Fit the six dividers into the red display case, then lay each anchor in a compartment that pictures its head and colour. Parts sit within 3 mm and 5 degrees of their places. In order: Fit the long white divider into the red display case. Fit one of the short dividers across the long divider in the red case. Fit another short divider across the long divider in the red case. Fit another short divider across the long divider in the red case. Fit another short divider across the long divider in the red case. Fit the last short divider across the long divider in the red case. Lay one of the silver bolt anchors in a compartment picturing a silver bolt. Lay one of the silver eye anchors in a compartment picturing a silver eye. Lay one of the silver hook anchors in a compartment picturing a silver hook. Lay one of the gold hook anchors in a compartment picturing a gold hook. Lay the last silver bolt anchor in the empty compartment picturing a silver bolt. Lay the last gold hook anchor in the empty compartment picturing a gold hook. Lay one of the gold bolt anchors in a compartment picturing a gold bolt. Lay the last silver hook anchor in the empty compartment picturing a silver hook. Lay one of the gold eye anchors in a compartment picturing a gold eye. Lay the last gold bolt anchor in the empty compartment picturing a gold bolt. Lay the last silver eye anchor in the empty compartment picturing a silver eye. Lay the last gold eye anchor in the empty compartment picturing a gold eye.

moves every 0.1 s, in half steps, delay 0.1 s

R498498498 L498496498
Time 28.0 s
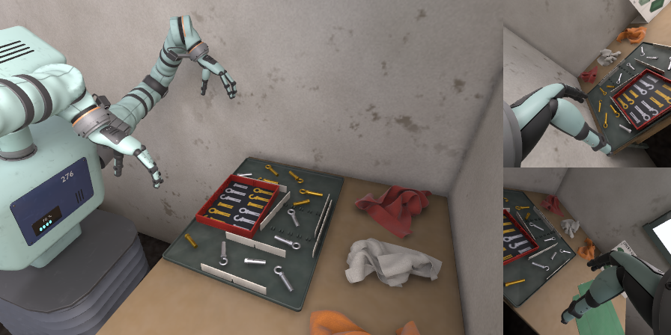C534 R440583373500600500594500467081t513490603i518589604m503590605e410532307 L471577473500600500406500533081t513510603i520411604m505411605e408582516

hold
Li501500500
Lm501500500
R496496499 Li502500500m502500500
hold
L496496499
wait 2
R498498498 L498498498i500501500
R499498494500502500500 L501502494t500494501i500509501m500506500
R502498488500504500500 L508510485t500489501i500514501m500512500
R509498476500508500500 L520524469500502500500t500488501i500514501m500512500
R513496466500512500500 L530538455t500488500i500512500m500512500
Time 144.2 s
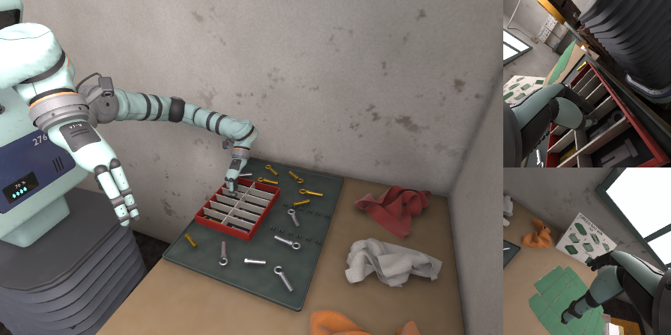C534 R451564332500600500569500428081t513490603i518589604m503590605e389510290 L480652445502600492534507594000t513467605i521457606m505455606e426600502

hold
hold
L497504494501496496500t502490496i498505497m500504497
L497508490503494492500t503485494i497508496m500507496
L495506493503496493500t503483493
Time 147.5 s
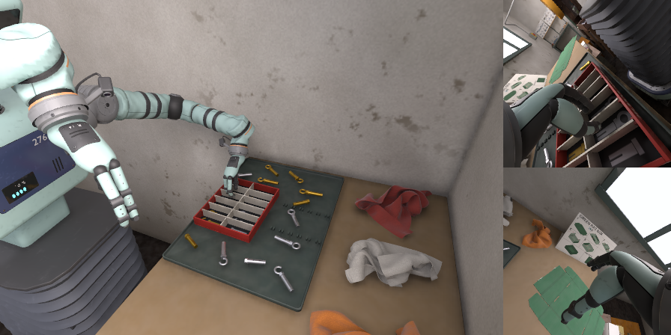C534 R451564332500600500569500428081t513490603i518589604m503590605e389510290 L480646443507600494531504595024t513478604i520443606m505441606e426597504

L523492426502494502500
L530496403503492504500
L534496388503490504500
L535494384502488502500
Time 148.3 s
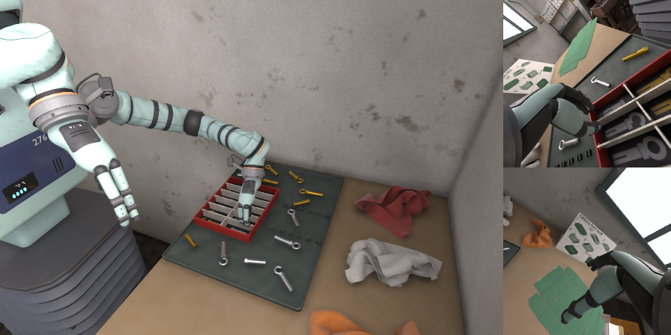C534 R451564332500600500569500428081t513490603i518589604m503590605e389510290 L494645400502600498519501598023t513478604i520443606m505443606e451604472

L531502396500490502500
L524512416500492500500
L516520441500494498500
L506524471500496498500
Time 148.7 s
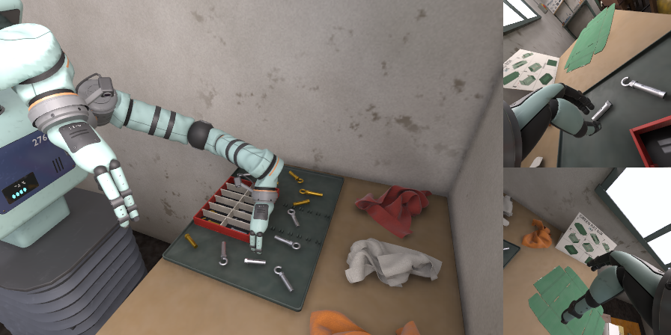C534 R451564332500600500569500428081t513490603i518589604m503590605e389510290 L501647379500600500512500599023t513478604i520443606m505443606e457605454

L499520492
L498508500
hold
hold
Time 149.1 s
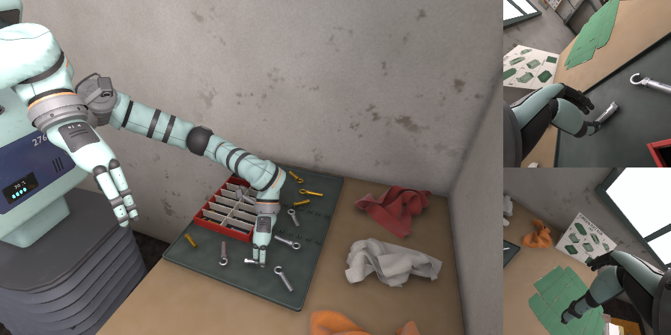C534 R451564332500600500569500428081t513490603i518589604m503590605e389510290 L501650377500600499511501599023t513478604i520443606m505443606e456606453

hold
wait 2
L498496502
hold
hold
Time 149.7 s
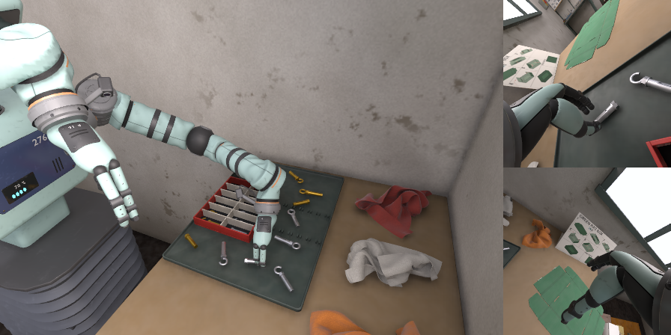C534 R451564332500600500569500428081t513490603i518589604m503590605e389510290 L501650377500600499511501599023t513478604i520443606m505443606e456606453

hold
L498502502500496500500
L499506504502494502500
L497512505
L496518501
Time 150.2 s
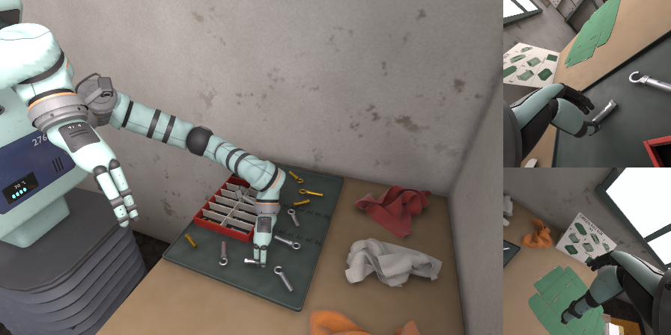C534 R451564332500600500569500428081t513490603i518589604m503590605e389510290 L501652378499600500508500600023t513478604i520443606m505443606e456607453

L498516500
L498508500
L498502500
hold
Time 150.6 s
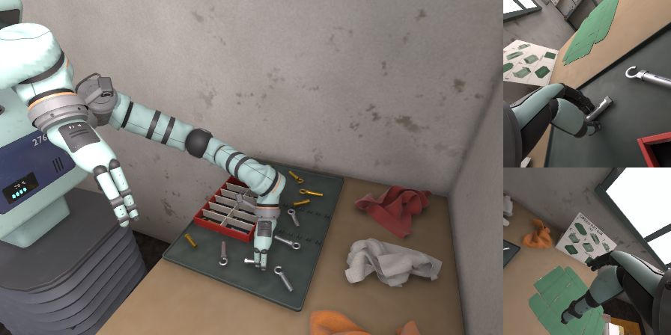C534 R451564332500600500569500428081t513490603i518589604m503590605e389510290 L501655378499600500508500600023t513478604i520443606m505443606e455608452

hold
Lt500495500i500506500m500506500
hold
Li500506500m500506500
Lt500496500i500506500m500506500
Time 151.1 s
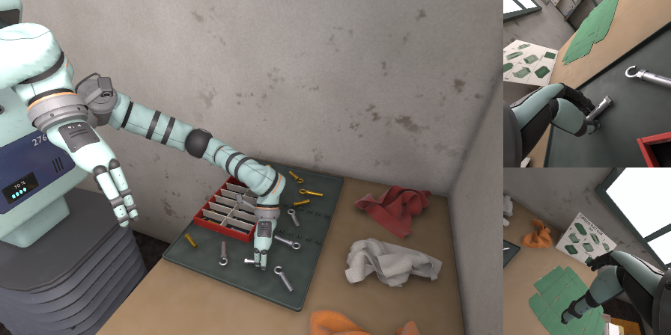C534 R451564332500600500569500428081t513490603i518589604m503590605e389510290 L501655378500600500508500600014t513475604i520448606m505448606e455608452

Lt500496500i500506500m500506500
Lt500496500m500506500
Lt500496499i500504499m500502499
Lt501488496i499506497m499504497
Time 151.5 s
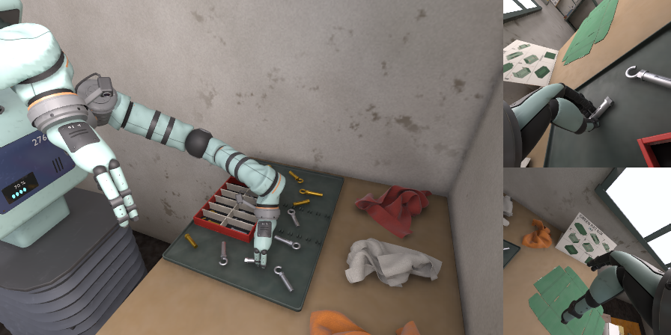C534 R451564332500600500569500428081t513490603i518589604m503590605e389510290 L501655378500600500508500600009t513474605i520452606m506453606e455608452

L498500500t502481493i498509496m499507495
Lt502480492i498509496m499509495
hold
Li498510496
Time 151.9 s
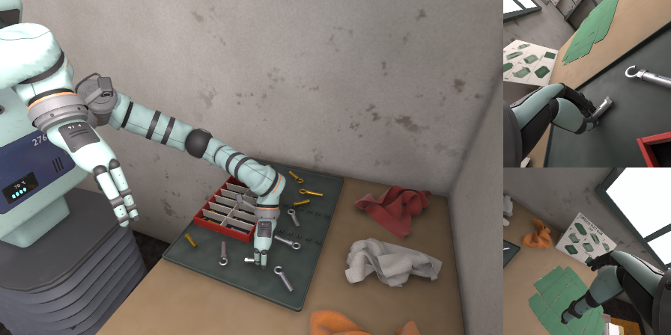C534 R451564332500600500569500428081t513490603i518589604m503590605e389510290 L501655378499600500508500600006t513472604i520453606m505453605e455608452

Lt502482493
Lm500508496
hold
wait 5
L493482505499502496500
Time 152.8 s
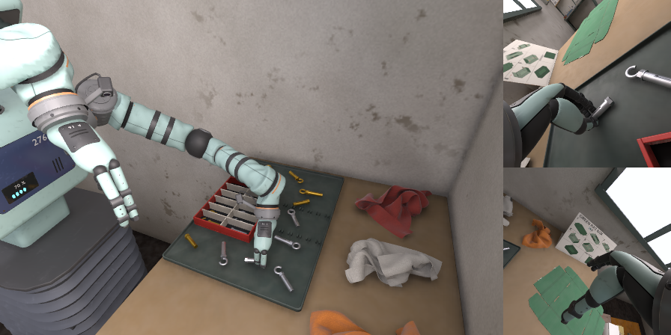C534 R451564332500600500569500428081t513490603i518589604m503590605e389510290 L501655378499600500508500600006t513472604i520453606m506453605e455608452

L489464510499504490500
L483440521495508482500
L474426532493512477500e489492560
L467440539492514471500
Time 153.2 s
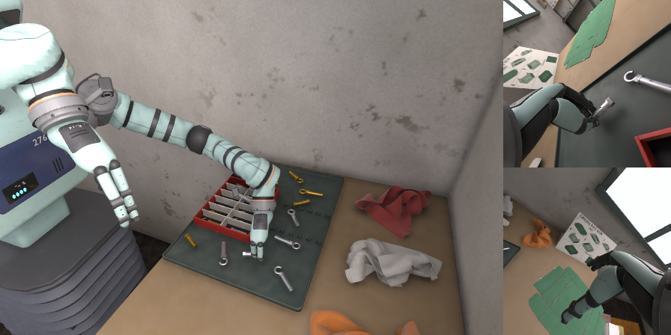C534 R451564332500600500569500428081t513490603i518589604m503590605e389510290 L499646381510600498513501599006t513472604i520453605m506453605e454606463

L466464541491514469500
L468484541491516469500
L468494541489516469500
L468498541487516470500
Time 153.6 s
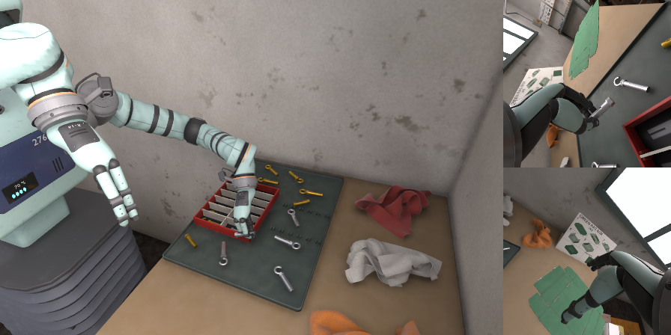C534 R451564332500600500569500428081t513490603i518589604m503590605e389510290 L493640390532594489524503597006t513472604i520453605m506453605e445609478

L468500541487516470500
L468500541487516470500
L468502541485516470500
L471502539486514472500e433522538
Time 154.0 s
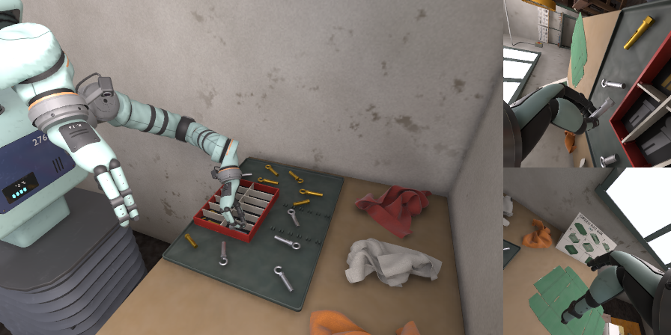C534 R451564332500600500569500428081t513490603i518589604m503590605e389510290 L487640398551582475537506593006t513472604i520453605m506453605e431613490

L475500534486512476500e438520529
L481500523491510483500
L488498514495506491500
L495498505497502496500
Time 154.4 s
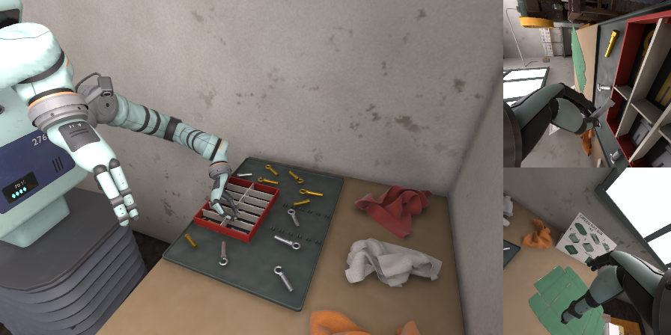C534 R451564332500600500569500428081t513490603i518589604m503590605e389510290 L483640405561571464545507589006t513472604i520453605m506453605e421616495

L498498500500500498500
Lt503481493
hold
hold
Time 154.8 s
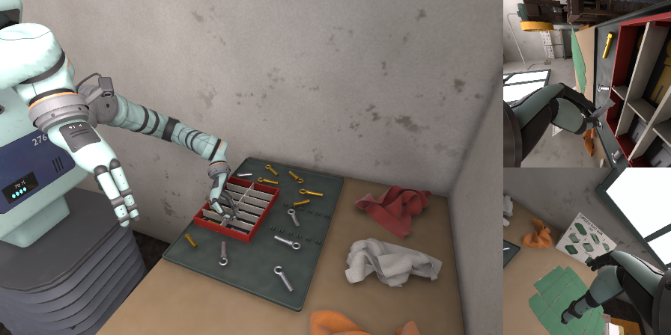C534 R451564332500600500569500428081t513490603i518589604m503590605e389510290 L483640405561570463546507589006t513472604i520453605m506453605e420616495

hold
hold
L496498499
hold
L498496498
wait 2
L502500498499500506500
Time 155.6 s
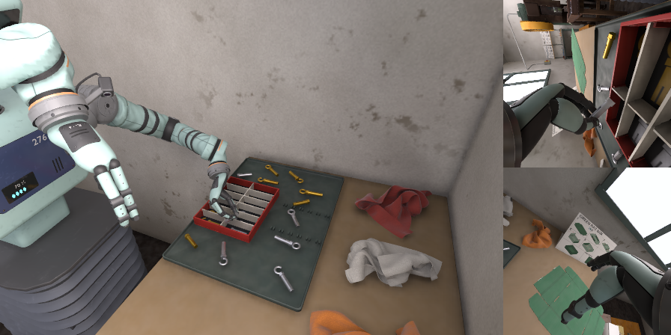C534 R451564332500600500569500428081t513490603i518589604m503590605e389510290 L482640405561570463546507589006t513472604i520453606m506453605e420616495

L504504499499500510500
L502512500
L500518498
L498520498
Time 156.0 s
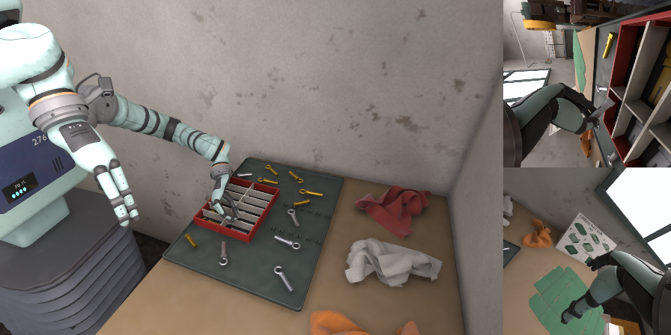C534 R451564332500600500569500428081t513490603i518589604m503590605e389510290 L483643405558572463545509589006t513472604i520453606m506453605e421617494

L498520500
L498514500
L498508498
hold
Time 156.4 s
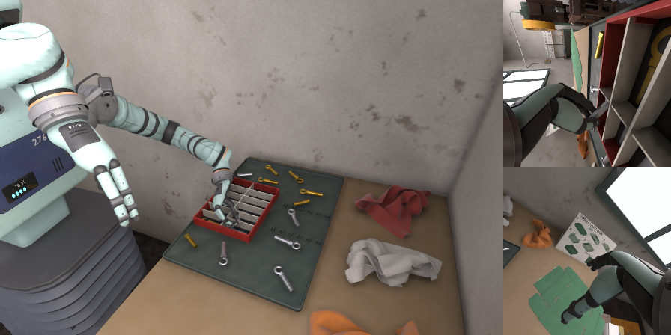C534 R451564332500600500569500428081t513490603i518589604m503590605e389510290 L483647405558572463545509589006t513472604i520453606m506453605e420618493

hold
hold
L496496501
L496494501
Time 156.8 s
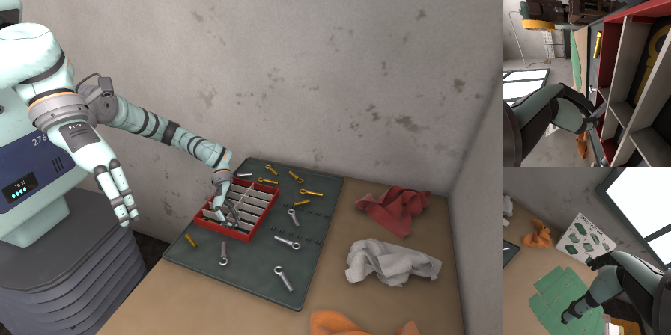C534 R451564332500600500569500428081t513490603i518589604m503590605e389510290 L483647405558572463545509589006t513472604i520453606m506453605e420618493

L496494503501502494500
L496494503502504490500
L496498501m499507497
L496500501500502498500
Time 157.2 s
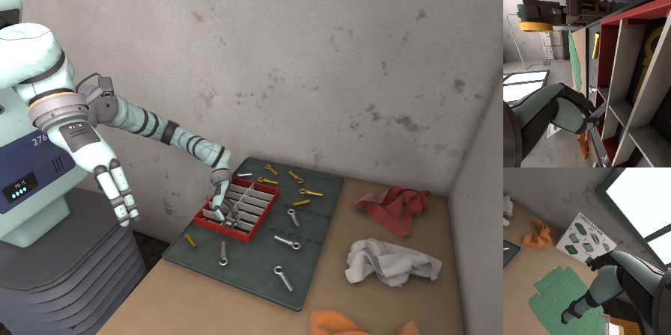C534 R451564332500600500569500428081t513490603i518589604m503590605e389510290 L483647405561570462547506588006t513472604i520453606m506453605e419618494

hold
hold
Lt502486495i498508497m499506497
Lt501495499i499503499m500502499
Lt500501500i500499500m500499500
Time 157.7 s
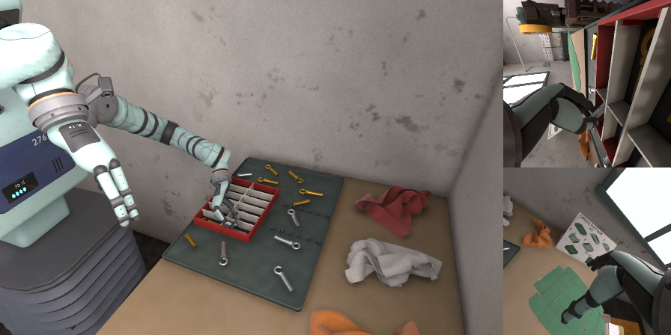C534 R451564332500600500569500428081t513490603i518589604m503590605e389510290 L483647406561570462548507588006t513472604i520453606m505452605e419618494

Lt500501500i500499500
Lt500501500i500498500m500498500
Lt500502500i500498500m500497500
Lt500505500i500493500m500493500
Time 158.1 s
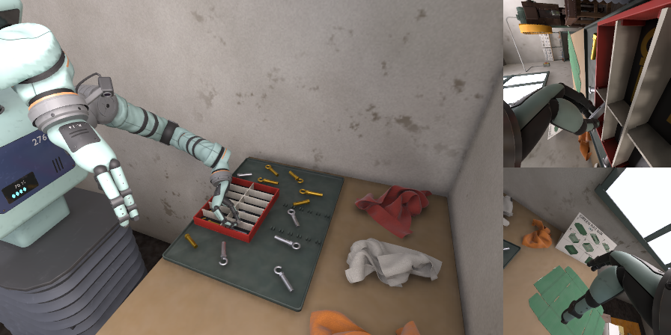C534 R451564332500600500569500428081t513490603i518589604m503590605e389510290 L483647406560570462548507588010t513474605i520451606m505451605e419618494

Li500492500m500493500
hold
Li500497500
hold
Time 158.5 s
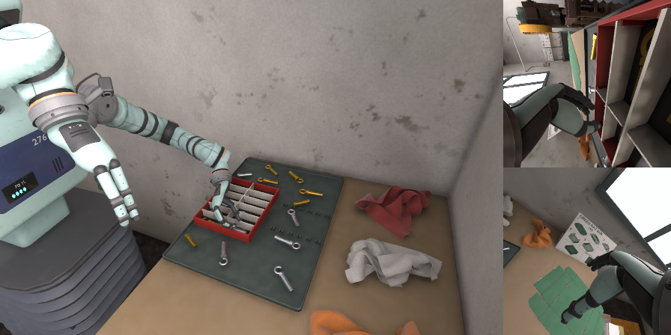C534 R451564332500600500569500428081t513490603i518589604m503590605e389510290 L483647406561570462548507588022t513478605i520444605m505443606e419618494

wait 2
Li500498500
hold
L498496498
L500494498500498500500
L504488499502492502500
L510482499503482506500i500501500
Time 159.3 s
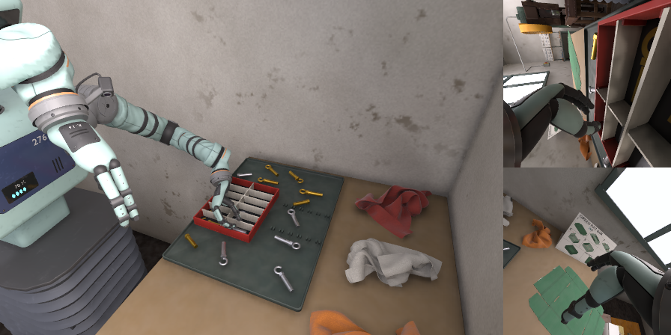C534 R451564332500600500569500428081t513490603i518589604m503590605e389510290 L483647406561570463546507588023t513479605i520442605m505443606e419618494

L524480498506462511500e514504488
L536480499507444519500e520516473
L546482499505432523500e524526456
L552490498504426526500e527534439
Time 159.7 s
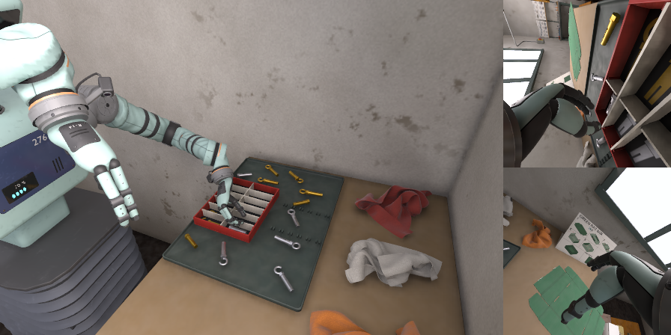C534 R451564332500600500569500428081t513490603i518589604m503590605e389510290 L490644406560578486515506599023t513479605i520443605m505443606e423621488

L553492500500422526500e530534429
L553494502498422525500e531530425
L555494502493422523500e533522420
L555494504489422524500e534516418
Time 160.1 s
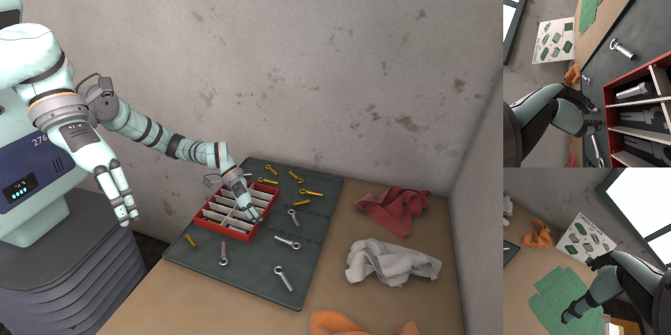C534 R451564332500600500569500428081t513490603i518589604m503590605e389510290 L502643408542589515458504591023t513479605i520443605m505443606e430627473

L555494506485424522500e532512416
L555494506483424519500
L553494506480424515500
L552496507478424513500
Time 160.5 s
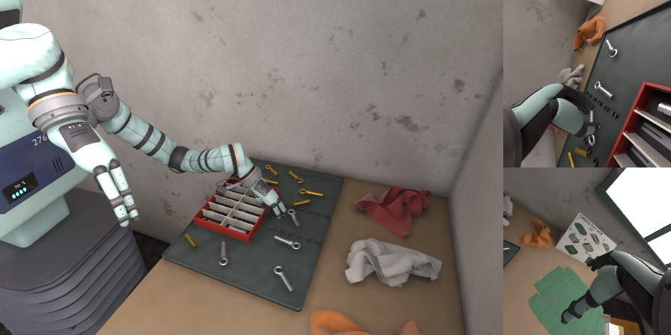C534 R451564332500600500569500428081t513490603i518589604m503590605e389510290 L514643409516597520415503552023t513479605i520443605m505443606e437628456

L552496509477424509500
L550498509477426505500
L539510506480438503500
L529524506484452500500
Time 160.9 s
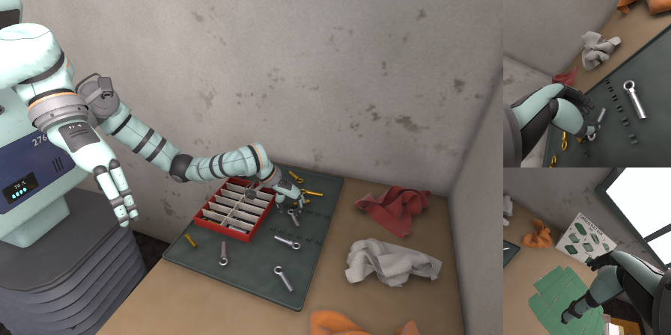C534 R451564332500600500569500428081t513490603i518589604m503590605e389510290 L525643411500600506400500499023t513479605i520443605m505443606e442625442

L517528504492472497500
L504526501496490499500
L498518500
L498504500500500498500
